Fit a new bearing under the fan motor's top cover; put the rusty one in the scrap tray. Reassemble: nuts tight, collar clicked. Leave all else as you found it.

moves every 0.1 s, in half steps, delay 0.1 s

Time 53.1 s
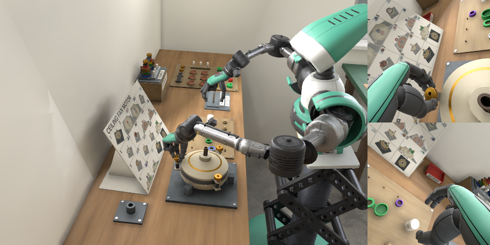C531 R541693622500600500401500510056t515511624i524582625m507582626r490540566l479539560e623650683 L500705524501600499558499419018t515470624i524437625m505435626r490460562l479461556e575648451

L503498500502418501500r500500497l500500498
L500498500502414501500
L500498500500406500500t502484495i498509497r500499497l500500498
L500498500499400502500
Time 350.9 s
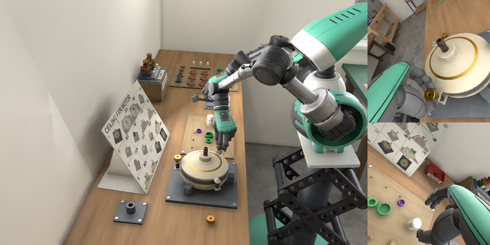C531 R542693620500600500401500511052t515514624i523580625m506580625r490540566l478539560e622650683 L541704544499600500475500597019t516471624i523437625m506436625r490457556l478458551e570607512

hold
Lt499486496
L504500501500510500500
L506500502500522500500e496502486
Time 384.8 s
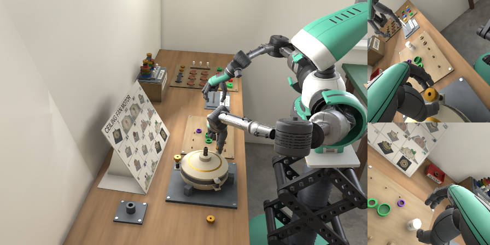C531 R542693620500600500401500511052t515514624i523580625m506580625r490540566l478539560e622650683 L541706542501600499496499400034t515478624i523429625m506429625r490459566l479461559e577632452

L502498501502432501500e526434509
L500500500502442501500e519436518
L500500497499446502500e511454517
L503498500500448500500e505486507
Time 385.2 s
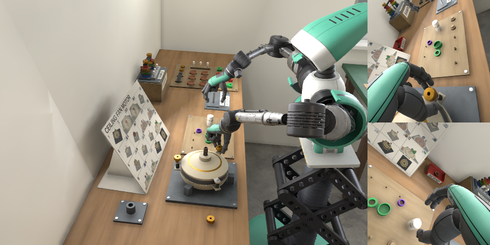C531 R542693620500600500401500511052t515514624i523580625m506580625r490540566l478539560e622650683 L542706543500600500544500410034t515478624i523429625m506429625r490459566l479461560e583620453

L502500501500440500500e493526489
L497498503500430503500e482554485
L495496503502424504500e471560494
L497498503502410501500e454540527
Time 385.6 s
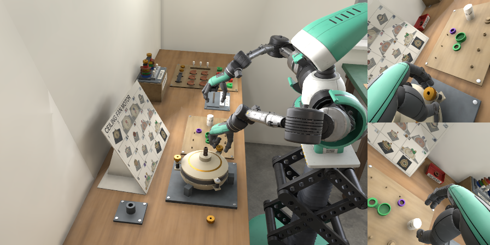C531 R542693620500600500401500511052t515514624i523580625m506580625r490540566l478539560e622650683 L542706543501600500580499439034t515478624i523429625m506429625r490459566l479461560e582623452

L499498502502394501500
L499498504500386503500
L499498504499382502500e433488614
L499500502500382500500e448484618
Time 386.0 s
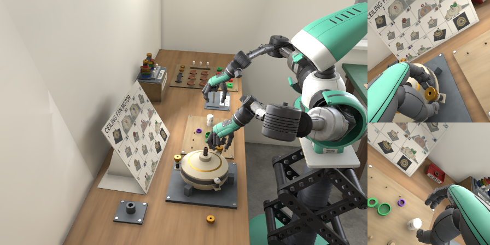C531 R542693620500600500401500511052t515514624i523580625m506580625r490540566l478539560e622650683 L542705543500600501599500513034t515478624i523429625m506429625r490459566l479461560e570627463

L500500500500382500500e461490608
L500500500498382499500
L503500500498384499500e482496584
L503502500498416499500e497476563
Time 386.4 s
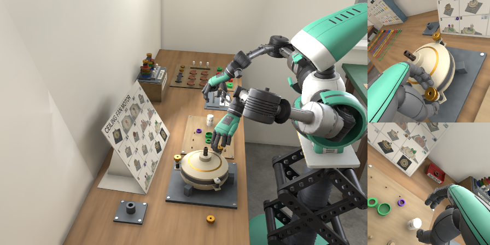C531 R542693620500600500401500511052t515514624i523580625m506580625r490540566l478539560e622650683 L541705543500600501553499585034t515478624i523429625m506429625r490459566l479461560e561627484

L502498501
L502498501500492500500
L501500498
hold
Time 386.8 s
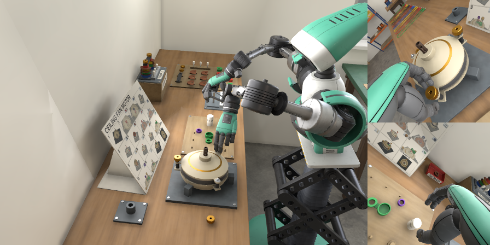C531 R542693620500600500401500511052t515514624i523580625m506580625r490540566l478539560e622650683 L542705543499600500529500596034t515478624i523429625m506429625r490459566l479461560e560624492

hold
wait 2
L498500499
hold
hold
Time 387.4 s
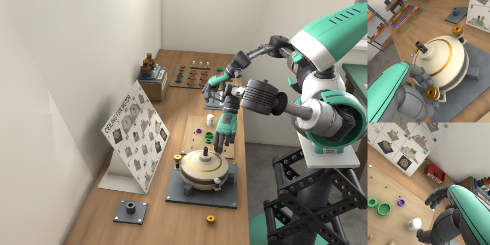C531 R542693620500600500401500511052t515514624i523580625m506580625r490540566l478539560e622650683 L542705543500600500529500596034t515478624i523429625m506429625r490459566l479461560e560624492

Li500501500m500501500
L500498497500502500500t500496500i500505500m500505500
Li500505500
L501498498500502500500t500496500i500505500m500505500
L500500500498506499500t500496500i500505500m500505500
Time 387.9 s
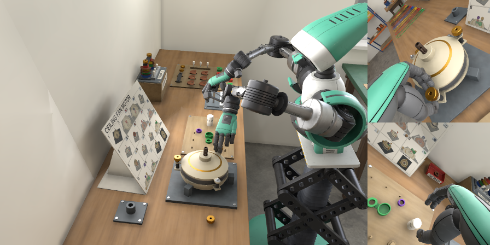C531 R542693620500600500401500511052t515514624i523580625m506580625r490540566l478539560e622650683 L541705543500600500530500595027t515475624i523432626m506433625r490459566l479461560e561624492

L500500500498516499500i500506500m500505500
L501500498500552500500t500496500i500501500m500499500
L501500498501590498500t500491498i499506498m500504498r500500499l500500499e518480450
L501500498501610498500t502479493i498512496m499509496r500500497l500500497
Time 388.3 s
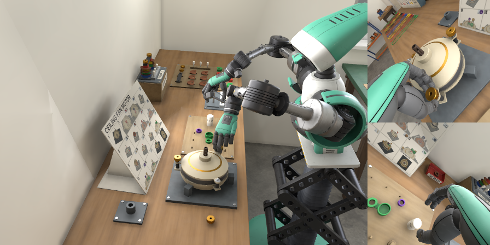C531 R542693620500600500401500511052t515514624i523580625m506580625r490540566l478539560e622650683 L541705542500600500547500588022t515473624i524435626m506436625r490459566l479461560e561623489

L500498497500612500500t503471488i498517494m499514494l501500497e535484415
L500498497500612500500r500500497
L500498497500614500500t502471489i497518494m500513495r500500497l501499497e553508393
L500498497500614500500t501472489e558540381
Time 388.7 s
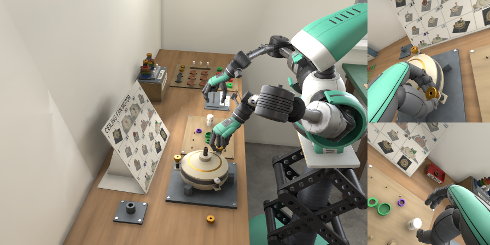C531 R542693621500600500401500511052t515514624i523580625m506580625r490540566l478539560e622650683 L541706542501600500597499525018t517470624i524436626m505438624r490460563l479461557e568620472

L500498497500610500500r500500497l500500498
L500500497501598498500m500514494r500499497l500500498
L500500497500586497500
L501500498500578497500i497519493r500499497l500499498
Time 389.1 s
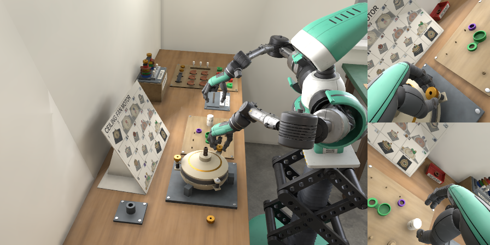C531 R542693620500600500401500511052t515514624i523580625m506580625r490540566l478539560e622650683 L541705542500600500585500448017t517469624i524435626m506438625r490459560l479460554e580628451

L500500500500572497500
L500500500501568498500e499528492
L500500500501566498500t500472489r500499499l500499499e492556488
Re498500499 L500500500501574498500t499475491i498516495m500512495e483570496
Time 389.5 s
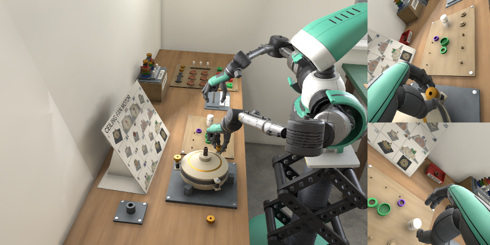C531 R542693620500600500401500511052t515514624i523580625m506580625r490540566l478539560e622650683 L541705542500600499545499411017t517470624i524436626m506438625r490459557l478459552e583631448

L500498503500582497500t498480493i498514496m500510496r500499499l500499499e472570508
L500498503500590497500t498479493
L502500501500600500500t499480493i497512496m500509496
L502500501500610500500
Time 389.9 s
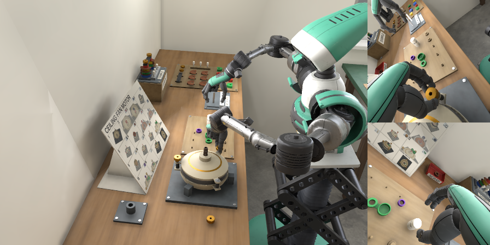C531 R542693620500600500401500511052t515514624i523580625m506580625r490540566l478539560e622650683 L540705542501600499488499401018t516470624i524437626m506438625r490458556l478458551e577644449

L500498503500614500500
L500498503501608498500t498476491i498514495m500510496e446506580
L501500498500480500500t496473490i498516495m500510496
Li498516494
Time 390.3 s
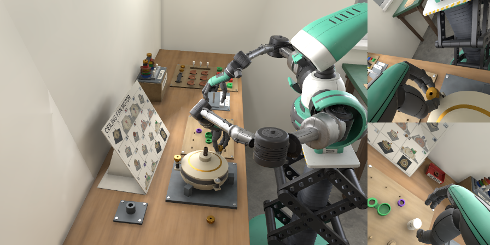C531 R542693620500600500401500511052t515514624i523580625m506580625r490540566l478539560e622650683 L541706543500600501420501440017t520471624i524436626m505440624r490458556l478458551e565648464

Lm500508496
Lm500511495
hold
L499498502499502502500t502471488i497515494m500513494
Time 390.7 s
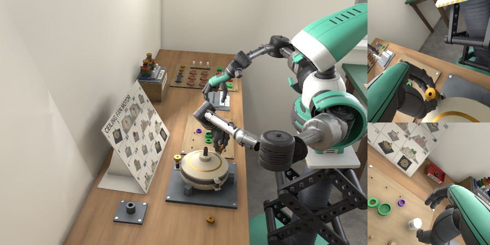C531 R542693620500600500401500511052t515514624i523580625m506580625r490540566l478539560e622650683 L541706542500600500440500420017t514471624i524438625m505438625r490458556l478458551e569648458

L499498502499512502500
L499498502499522502500i497516494
L500498503500526500500m501512495
L500498503500528500500
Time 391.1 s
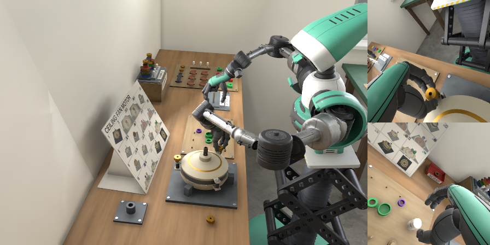C531 R542693620500600500401500511052t515514624i523580625m506580625r490540566l478539560e622650683 L541706542500600499433499425017t516470624i525437625m505439625r490458556l478458551e568648460

L502498501500526500500
L502498501500520500500e490494518
L503498500500512500500t496471488i496517494m500510495
hold
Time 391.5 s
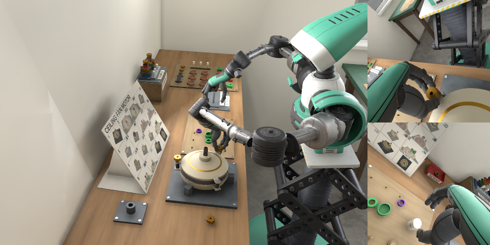C531 R542693620500600500401500511052t515514624i523580625m506580625r490540566l478539560e622650683 L540706543500600500421500438017t520470624i525437625m506440624r490458556l478458551e565648464

Lt494471488
hold
hold
L503498500500508500500
L503498500500516500500t493471488m500509496
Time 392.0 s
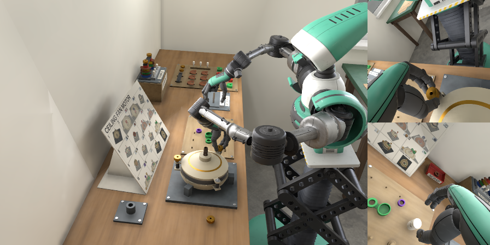C531 R542693620500600500401500511052t515514624i523580625m506580625r490540566l478539560e622650683 L540706543500600500420500440017t520470624i524437626m506440624r490458556l478458551e565648464

L503498500500520500500
L503498500500518500500
L503498500500512500500t492471488
hold
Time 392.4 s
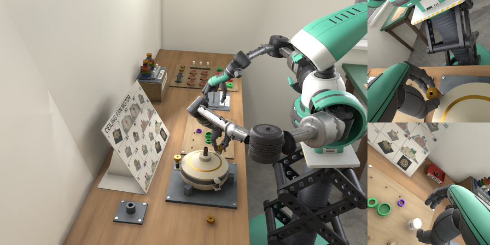C531 R542693620500600500401500511052t515514624i523580625m506580625r490540566l478539560e622650683 L541706543500600500414500449017t520470624i524437626m506440624r490458556l478458551e564648467

hold
Lt495478492i498513495m500507497
Lt497492498i499505499m500502499
Lt500501500i500499500m500499500
Lt500501500i500499500
Lt499501500i500498500m500498500
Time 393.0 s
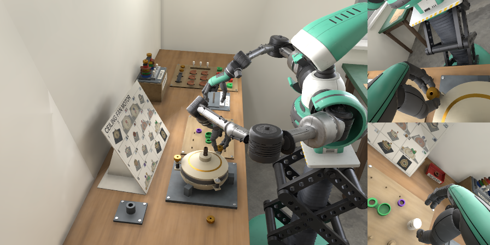C531 R542693620500600500401500511052t515514624i523580625m506580625r490540566l478539560e622650683 L541706543500600500413500451019t520472624i524436626m505440625r490458556l478458551e563648467

Lt499501500i500498500m500497500
Lt498504500i500495500m500493500r500501501l500501501
Lt496510499i500490499m501486500r500503503
Lt496509500m501489501r500502506l501502505
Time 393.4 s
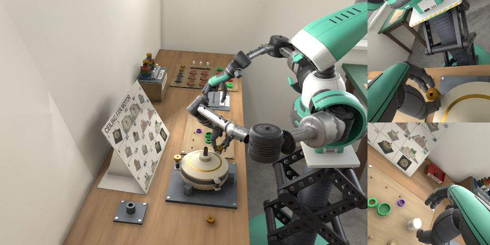C531 R542693620500600500401500511052t515514624i523580625m506580625r490540566l478539560e622650683 L541705543500600500413500451025t520475625i524433626m505435625r490458556l478458551e563648467

Lt497505500i499495500l501501504
Lt498500500r500500503
Lr500500502l500501504
Lr500500502l500501504
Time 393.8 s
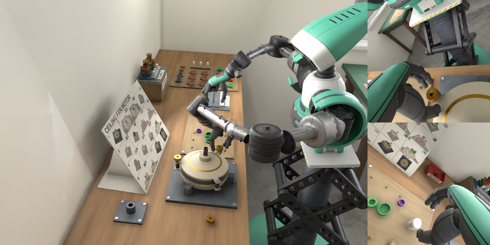C531 R542693620500600500401500511052t515514624i523580625m506580625r490540566l478539560e622650683 L541705543500600500413500451043t516482624i524424625m506425626r490460562l479460555e563648467

Lr500500502
L500496500r500500502
L500474500r500500502
L498450499499500502500
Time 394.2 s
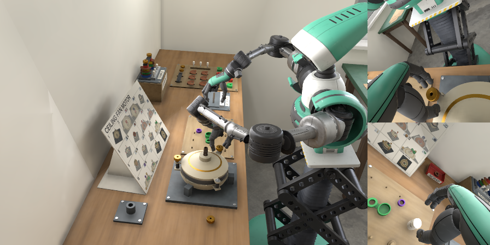C531 R542693620500600500401500511052t515514624i523580625m506580625r490540566l478539560e622650683 L541705543500600500413500451042t515482624i523424626m506425626r490460564l478461559e563648467

L500426494499496502500e506466492
L499414483500490500500e513464482
L491434451500476500500e530476455
L486466420500462500500e548490431
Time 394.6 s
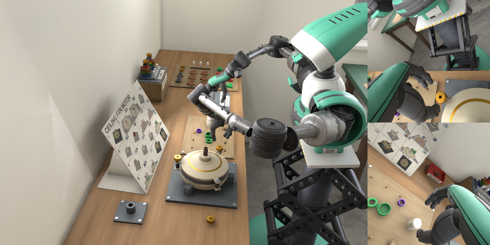C531 R542693621500600500401500511052t515514624i523580625m506580625r490540566l478539560e622650683 L540691541499600500414499448042t515482624i523424626m506425626r490460566l478461559e565642465

L484494403500450500500
L484514398500440500500
L483518399500432500500
L483518402500428500500
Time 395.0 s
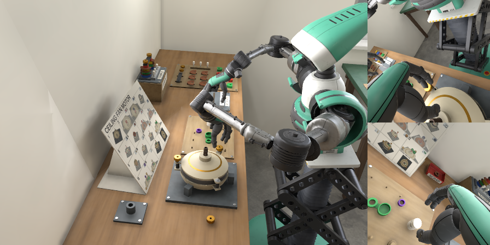C531 R542693620500600500401500511052t515514624i523580625m506580625r490540566l478539560e622650683 L537688522499600500438499422042t515482624i523424626m506425626r490460566l478461559e578643449

L483520402500426500500
L483520399500426500500
L483518399500426500500
L481518401500426500500
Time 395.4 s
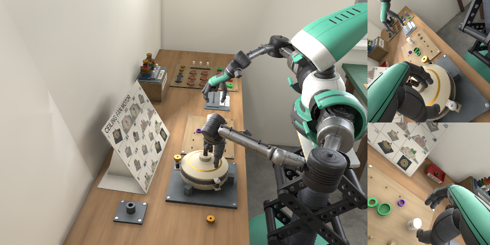C531 R542693620500600500401500511052t515514624i523580625m506580625r490540566l478539560e622650683 L534692500500600500489500401042t515482624i523424626m506425626r490460566l478461559e598648435

L481520401499430502500
L483526405499436502500
L486544417499444502500
L488566433500454500500
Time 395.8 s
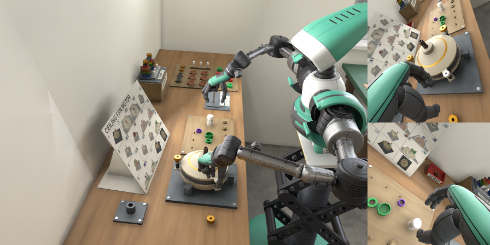C531 R542693620500600500401500511052t515514624i523580625m506580625r490540566l478539560e622650683 L530697479500600500540500408042t515482624i523424626m506425626r490460566l478461559e615651430

L491582461500470500500
L496586486499484502500
L500574497499494502500
L502556501
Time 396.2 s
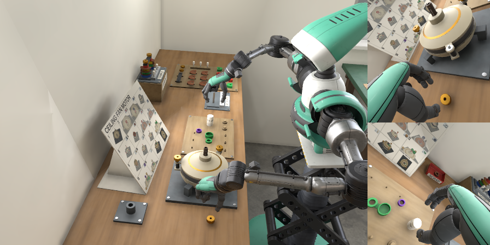C531 R542693620500600500401500511052t515514624i523580625m506580625r490540566l478539560e622650683 L529714469501600500562499421042t515482624i523424626m506425626r490460566l478461559e620652429

L502530501
hold
hold
hold
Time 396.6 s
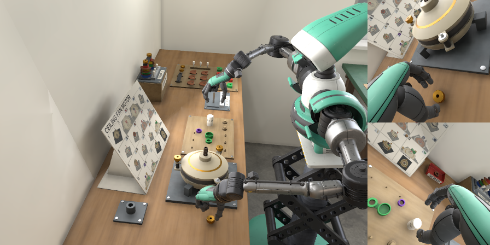C531 R542693620500600500401500511052t515514624i523580625m506580625r490540566l478539560e622650683 L529721469500600499562499422042t515482624i523424626m506425626r490460566l478461559e619652429

hold
L500516500i500501500m500501500
L502532501t500495500i500503500m500503499
L502534501t500499500i500501500m500501500
L503528500
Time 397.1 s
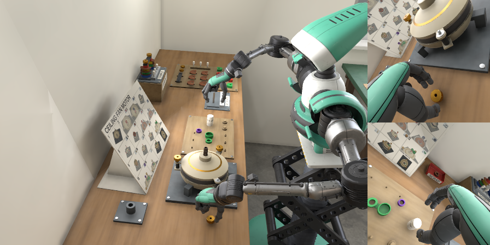C531 R542693620500600500401500511052t515514624i523580625m506580625r490540566l478539560e622650683 L529725469500600499562499422040t515481624i523426626m506426625r490460566l478461559e619653429

L502516501m500499500
L502504501
L500498500500498500500
hold
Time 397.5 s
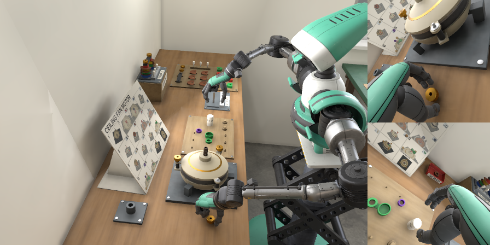C531 R542693620500600500401500511052t515514624i523580625m506580625r490540566l478539560e622650683 L529729469500600499562499422039t515480624i523426626m506426625r490460566l478461559e618653429

L500500500
Lt500498500i500503500m500503500
Lt500495500i500505500m500505500
Li500505500
Lt500496500i500506500m500505500
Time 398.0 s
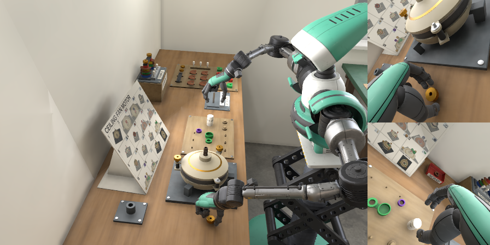C531 R542693620500600500401500511052t515514624i523580625m506580625r490540566l478539560e622650683 L529729469500600499563499422035t515479624i523428626m506428625r490460566l478461559e618653429

Lt500497500i500506500m500505500
Lt500497500i500506500m500505500
Lt500497500i500506500m500505500
Lt500496500i500501500m500505500
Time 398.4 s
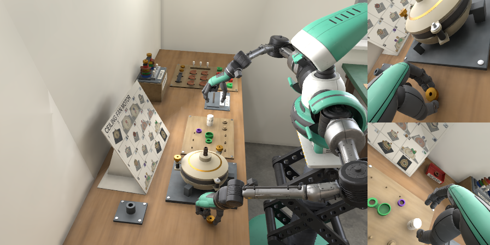C531 R542693620500600500401500511052t515514624i523580625m506580625r490540566l478539560e622650683 L529729469500600499563499422024t515474624i523435626m506434625r490460566l478461559e618653429

Lt500501500m500505500
Lt500497499i500504499m500501499
Lt500490498i499508498m500503498r500500498l501500499
Lt501487497m500503498r500500497l501499497
